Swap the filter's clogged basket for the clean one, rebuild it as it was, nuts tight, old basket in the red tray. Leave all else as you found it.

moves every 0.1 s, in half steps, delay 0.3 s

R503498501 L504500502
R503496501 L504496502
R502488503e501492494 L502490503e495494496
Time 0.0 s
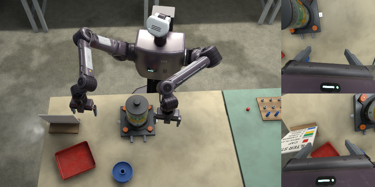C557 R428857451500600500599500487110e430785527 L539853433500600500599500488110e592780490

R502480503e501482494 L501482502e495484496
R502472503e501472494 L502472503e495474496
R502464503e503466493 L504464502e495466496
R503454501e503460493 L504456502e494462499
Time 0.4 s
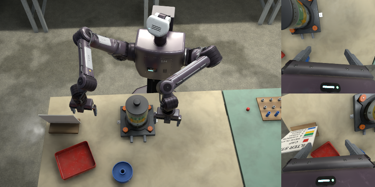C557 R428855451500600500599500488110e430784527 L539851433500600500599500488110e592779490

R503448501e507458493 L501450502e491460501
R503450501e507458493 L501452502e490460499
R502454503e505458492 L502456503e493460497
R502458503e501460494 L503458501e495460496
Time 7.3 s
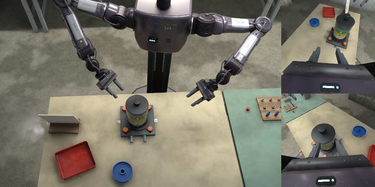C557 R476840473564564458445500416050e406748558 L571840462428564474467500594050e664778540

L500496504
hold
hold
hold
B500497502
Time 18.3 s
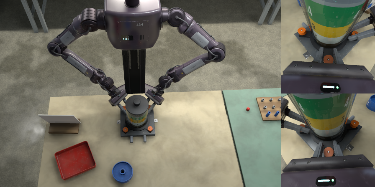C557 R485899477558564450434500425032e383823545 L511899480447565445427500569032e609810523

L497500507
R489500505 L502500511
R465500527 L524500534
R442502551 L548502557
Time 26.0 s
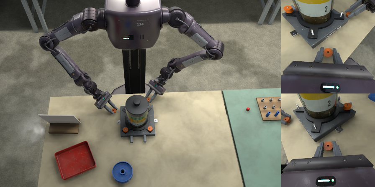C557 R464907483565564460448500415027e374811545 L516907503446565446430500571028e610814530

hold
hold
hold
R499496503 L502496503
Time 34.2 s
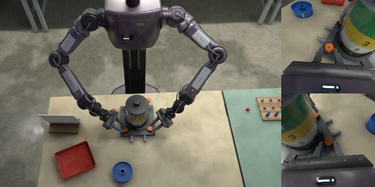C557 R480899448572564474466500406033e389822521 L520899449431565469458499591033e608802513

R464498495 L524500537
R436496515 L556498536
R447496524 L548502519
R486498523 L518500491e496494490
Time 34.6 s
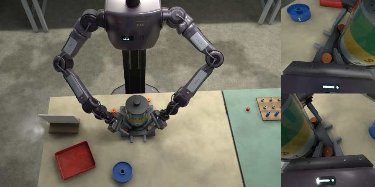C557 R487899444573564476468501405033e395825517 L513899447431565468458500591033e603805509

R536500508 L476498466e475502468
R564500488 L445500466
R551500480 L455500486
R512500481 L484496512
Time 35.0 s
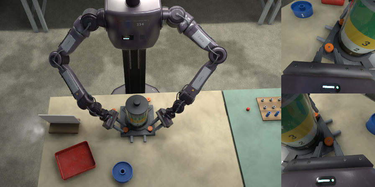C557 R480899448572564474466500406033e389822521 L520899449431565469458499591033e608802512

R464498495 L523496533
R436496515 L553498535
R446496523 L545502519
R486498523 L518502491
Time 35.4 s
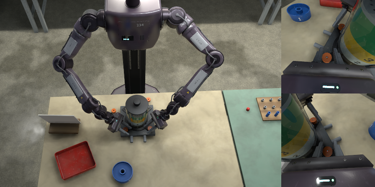C557 R487899444573564476468501405033e395825517 L514899447431565468458500591033e603804508

R536500508 L478500469
R562502489 L446498468
R551500480 L453496482
R518500479 L477496508
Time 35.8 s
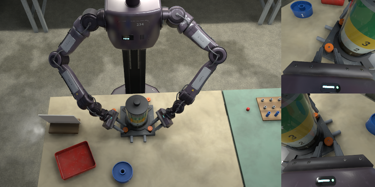C557 R480899448572564474466500406033e389822521 L520899449431565469458499591033e608802512

R497498483 L491498520498500501500
hold
L498502511
hold
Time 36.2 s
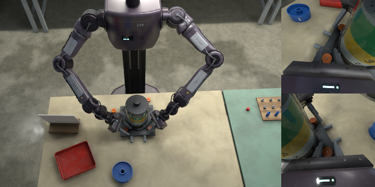C557 R488899444573564476468501405033e395825516 L512899446431565468458500591033e603804508

R490496495 L503502512
R460496504 L529502524
R434498516 L559504534
R448496523 L553504521
R486498523 L521502492
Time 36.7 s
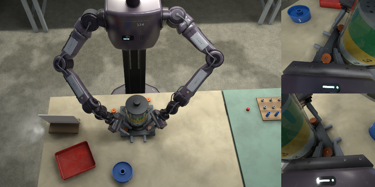C557 R488899444573564476468501405033e395825516 L512898447430564467458501591033e604804509

R534500509 L474500467
R561502488e542528481 L445500466
R550500478e541522474 L452496483
R510500479 L481496512
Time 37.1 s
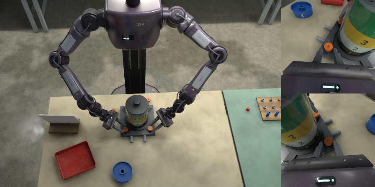C557 R480898448572564474467500406033e389822521 L521899449430564468458500591033e608802512

R465498496 L524496534
R435496513 L556498536
R449496525 L546500521
R489498524 L518502491
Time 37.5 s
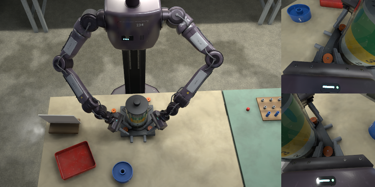C557 R487899444573564476468501405033e394825518 L513899447431564468458500591033e605804510

R535500506 L477500467
R561502488 L445500466
R548504479 L453498485
R513502480 L482496513
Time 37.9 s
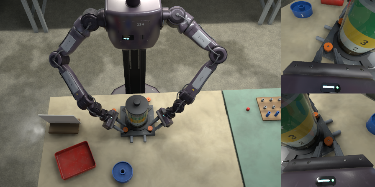C557 R480898448572564474466500406033e390823521 L520899449430565469459500591033e606803511

R465498496 L525496532
R436496515 L554498537e530480526
R446496523 L546500521
R486496523 L518500491
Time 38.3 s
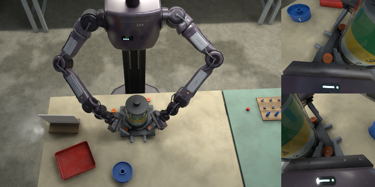C557 R488899444573564476468501405033e395825517 L513899446431565468458500591033e604805509

R536500508 L477500467
R564500488 L445500466
R549500481 L454496484
R512500481 L481496512
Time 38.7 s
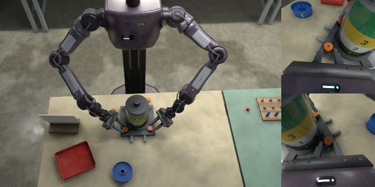C557 R480899448572564474467500406033e389822521 L521899449430564468458500591033e608802512

R466498495 L524498534
R436496515 L556498536
R447496524 L545502519
R486498523e491502520 L516500488
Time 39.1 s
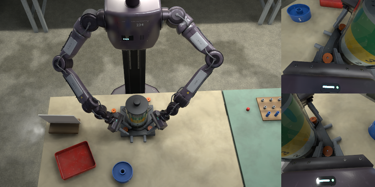C557 R488899444573564476468501405033e395825517 L513899446431565468458500591033e603804509

R535502506 L474500467
R562502487 L446500468
R548500479 L455496486
R510498479 L485498514
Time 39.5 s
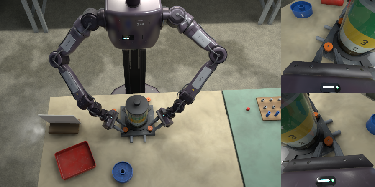C557 R480898448572564475467500406032e389822521 L521899449431564468458500591032e608802512

R465496496 L525498536
R436496512 L555498534
R448496523 L546500516
R490498525 L515500490
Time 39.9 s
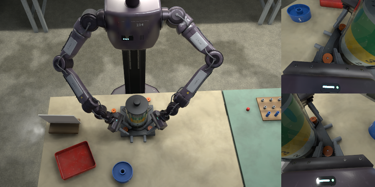C557 R487899444573564476468501405033e394825518 L513899447431564468458500591033e605804510

R535500506 L474498467
R562500487 L446500468
R548500479 L457498485
R509500480 L486498516
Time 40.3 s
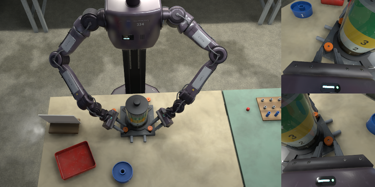C557 R480899448572564474467500406033e391823521 L520899448430565469459500591033e606803511

R464498495 L525498536
R436496515 L554498537e532480525
R449498525 L544502517
R486498523 L517500489
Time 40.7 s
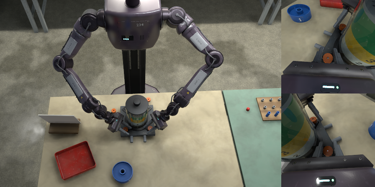C557 R488899444573564476468501405033e395825517 L513899446431565468458500591033e603804509

R518498505 L488498481
R529498486 L471496492
R524496489 L479496497
L492496503
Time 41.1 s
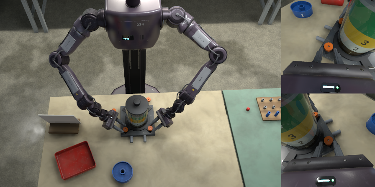C557 R480899448572564475467500406032e389822521 L521899449431564468458500591032e608802512

R502496503
hold
hold
R500498500500500500468 L501498502500500500468
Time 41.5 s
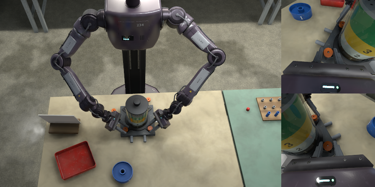C557 R484898446572564475467500405032e392824519 L517898448430564468458500591032e606803510

hold
hold
hold
hold
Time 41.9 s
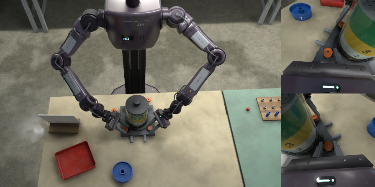C557 R484898446572564475467500405032e392824519 L517898448431565468458500591032e606802510

hold
R499496503 L500496500
R499490503 L498490501
R498490501 L499488503
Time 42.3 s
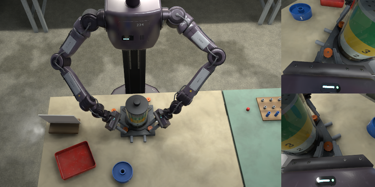C557 R484898446572564475467500405028e392824519 L517898448431564468458500591027e606802510

R498494501
hold
hold
R498474501 L501474502
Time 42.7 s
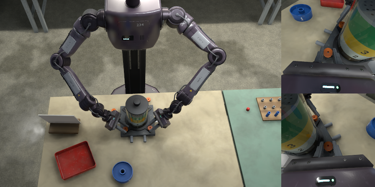C557 R484897446572564475467500406027e391823519 L517897448431565468458500591027e607802511

R492456503500504500500 L509456504
R460478504500514500500 L541478509500504500500
R430518509500522500500 L571514514500508500500
R422544507499524498500 L580544514500508500500
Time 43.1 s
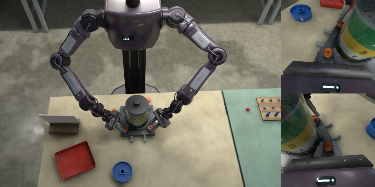C557 R484895446572564475467500406027e390822519 L517895448431564468458500591027e607801511

R432556505499522498500 L570558513500508500500
R457562503500516500500 L545560507
R482554502e520524509 L519554504500502500500
R495532503 L505532504
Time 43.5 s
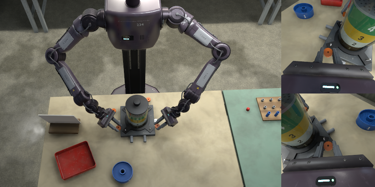C557 R471896447568564465455500411027e384819526 L530896450429565471462500593027e611798515

hold
R499500503 L499500503499500498500
hold
R501500502500500500517 L499500503500500500517
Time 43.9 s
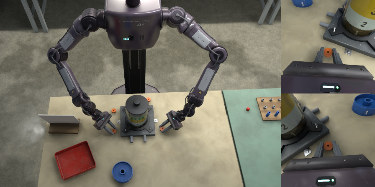C557 R465907447566564461448501414027e386823530 L536907451428564473465500594027e609803514

hold
hold
L500500500
R500498500
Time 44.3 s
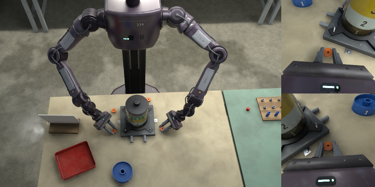C557 R465907447566564460448500414027e386823530 L536907451429565473465500594027e609803514

hold
R498494504500500500508 L502494503
R486476511 L514478508
R474456519500500500508 L528458515
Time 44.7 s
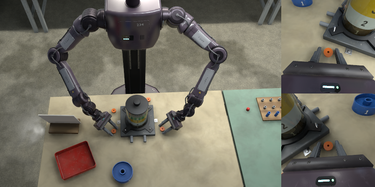C557 R465907447566564461448500414044e386823529 L536907451429565473465500593044e609803514

R474432530498498501500 L535440530
R486416537500494500500 L533428545500498500500
R510412541500492500500 L520430561500496500500
R530412540500488500500 L505438572500494500500
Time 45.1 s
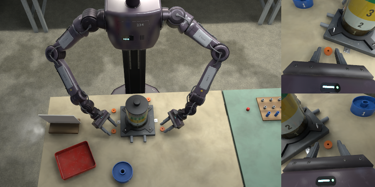C557 R462903449566564461448501414060e382819531 L539903452429565473464500593044e612799517

R540412541500486500500 L497440578500494500500
R541412538500486500500 L495444574501494502500
R542412540500488500500 L495454560501496502500
R542414540499488498500 L498468542500498500500
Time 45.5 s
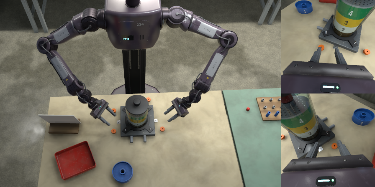C557 R465881458568565465455500411060e372805535 L544887467430565470461500592044e623786535

R542414537501486497500 L498482523
R546414532502486499500
R557420519500484500500 L500500500
R568430502500484500500
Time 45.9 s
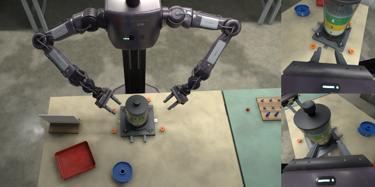C557 R474862467571564472463500407060e370798534 L543878478431565468458500591044e626780545

R574450489500486500500
R572474483500488500500
R558504487500492500500
R542528492
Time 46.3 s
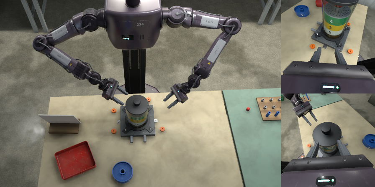C557 R485847470574564479473500404060e373803527 L543878479431565468458500591044e626780545

R530536495
R524532497
R512518500
R503504501
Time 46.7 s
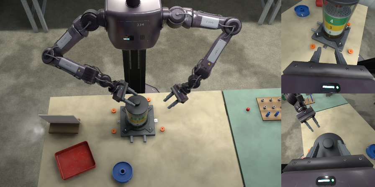C557 R499847466575565484479500402060e384813516 L543878478431565468458500591044e626780545

hold
hold
hold
hold
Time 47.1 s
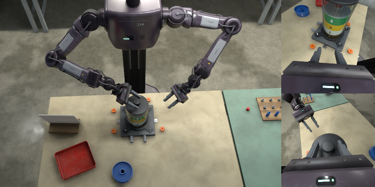C557 R502852466575564484479500402060e387816515 L543878479431565468458500591044e626780545

R497500502
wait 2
R498498501
hold
R498498501500500500460
R498498501500500500460
R499498503500500500460
R499498503500500500460
R499500503499500498460
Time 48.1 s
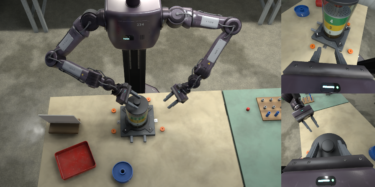C557 R502852465575564484479500402060e386816515 L543878479431565468458500591044e626780545

R498500501499500498490
R497494502500500500490
R497472502500500500490
R498440501
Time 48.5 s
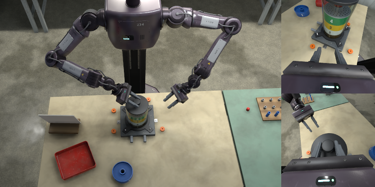C557 R502852466575564484479500402039e386816516 L543878479431565468458500591044e626780545

R501410502
R499392503
R499386503
R499388503
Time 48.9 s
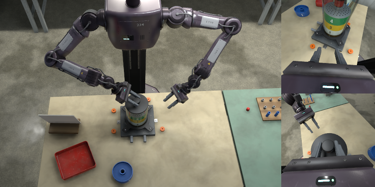C557 R502846465575565484479501402039e386814514 L543878478431565468458500591044e626780545

R498388501
R498390497e507438451
R496398479e498420456
R491412456497500499500e498424466 L497496502
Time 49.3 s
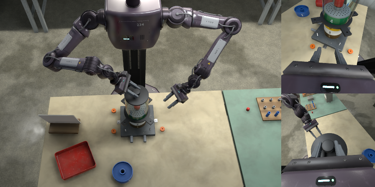C557 R502824466575565484479501402039e388807504 L543878479431565468458500591044e626780545

R487442428e507452474 L479484497
R486476407499502498500e512470478 L456470490500502500504
R494492397499504498500e523482473 L435456487500504500500
R506494397e539484464 L423448483500504500506
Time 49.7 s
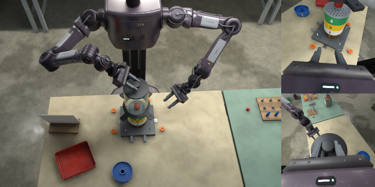C557 R501803461574565484479501402039e389792495 L543878479431565468458500591044e626780545

R521496402e552484458 L420442482500504500500
R529498404499504498500e559482455 L421444484500504500500
R536506407 L420442482498504501500e483508440
R536520411500504500500 L420446482498504501504e479506433
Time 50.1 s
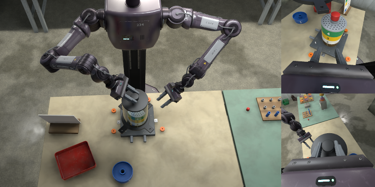C557 R501800439575564483478500403039e394787488 L530869475430565470460500592050e625782540

R536542423 L423462483500504500500e471512428
R536562437 L428482484e468516430
R532578454499502498500 L444508486500502500500
R531586466 L459528491
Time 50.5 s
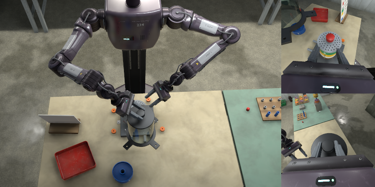C557 R508803417574564482476500403039e408783480 L513857470429564472463500593054e621783528

R530592476 L468534494
R531592478 L476530496
R529592479500502500500 L487518499
R528590480
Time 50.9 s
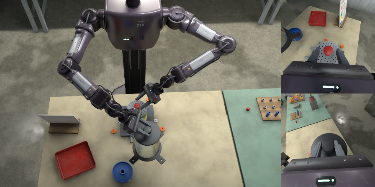C557 R516820405574564481475500403039e418787476 L500858466429565473465500594054e615787515

R522588486
R515580493
R506568501
R500552504
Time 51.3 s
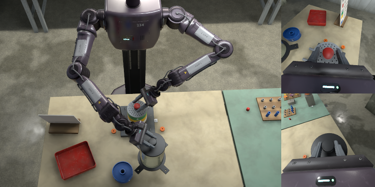C557 R523841399574564480474500403039e429793475 L497863465428564473465500594054e612791512

R497528507
hold
hold
hold
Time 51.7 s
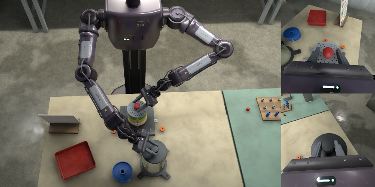C557 R525857397574564480474500403039e436797476 L497862465428564473465500594054e612790512

hold
hold
hold
L497500502
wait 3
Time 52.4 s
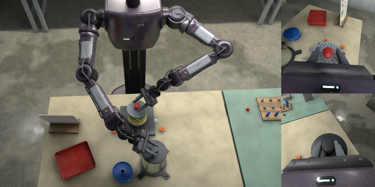C557 R525858397574564480474500404039e437797476 L497862465428564473465500594054e612790512

R499502506500500500521 L498498501500500500460
L498498501500500500460
L498498501500500500460
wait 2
L499498503499500498460
L499498503499500498465
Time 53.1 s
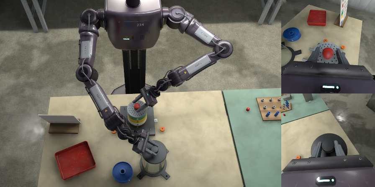C557 R525858397574564480474500404039e437797476 L497862465428564473465500594054e612791512

hold
R490486506 L499492503
R473466510 L499478503
R458452524 L501454502
